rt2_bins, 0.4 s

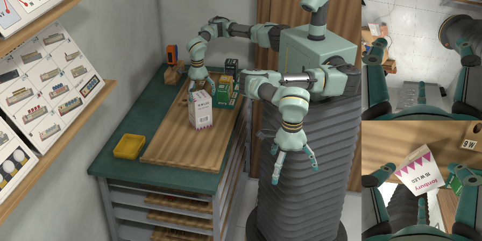R 395 -354 196, -1 0 -100, -85 -52 1, 116, tips 0 -66 147, 57 33 147, -57 33 147. L 424 438 357, 0 0 -100, 0 -100 0, 142, tips 0 82 147, 71 -41 147, -71 -41 147. Base. Camera 1047 1276 1241, -26 -78 -57, -93 36 -6

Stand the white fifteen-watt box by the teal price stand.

0 128 129 114 127 125 128 46 128 128 128 128 128 128 128 128 128 128 128 128 128 128 128 0 128 128 128 128 128 128 128 128 128 128 128 128
